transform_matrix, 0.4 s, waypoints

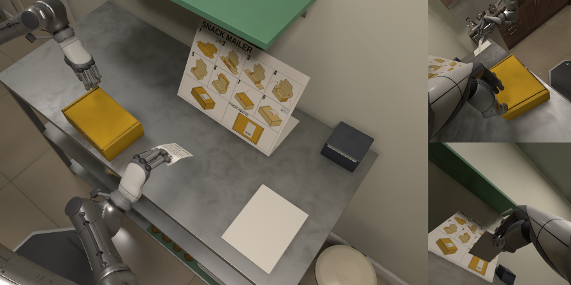R 527 -317 1026, 92 -4 -40, 40 -1 92, 0, tips 17 44 134, 25 55 135, 6 57 135, -11 53 131. L 593 95 992, -5 1 -100, 9 100 0, 32, tips 15 -26 134, 25 -75 135, 7 -75 135, -11 -75 132. Base. Camera 244 -735 1872, 41 33 -85, 62 -79 0
right matrix: 0.044 0.395 0.917 0.527 0.999 -0.008 -0.044 -0.317 -0.010 0.918 -0.395 1.026; gripper: 0.000; thumb: 0.017 0.044 0.134; index: 0.025 0.055 0.135; middle: 0.006 0.057 0.135; ring: -0.011 0.053 0.131
left matrix: -0.994 0.093 -0.053 0.593 0.093 0.996 0.008 0.095 0.053 0.003 -0.999 0.992; gripper: 0.032; thumb: 0.015 -0.026 0.134; index: 0.025 -0.075 0.135; middle: 0.007 -0.075 0.135; ring: -0.011 -0.075 0.132
base: 0.000 0.000 0.000

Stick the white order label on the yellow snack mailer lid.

right matrix: 0.063 0.355 0.933 0.526 0.998 -0.020 -0.059 -0.168 -0.003 0.935 -0.355 1.019; thumb: 0.013 0.052 0.131; index: 0.024 0.050 0.133; middle: 0.006 0.054 0.133; ring: -0.011 0.052 0.130
left matrix: -0.994 0.093 -0.053 0.594 0.092 0.996 0.006 0.094 0.053 0.002 -0.999 0.991; thumb: 0.014 -0.027 0.134; ring: -0.011 -0.076 0.132
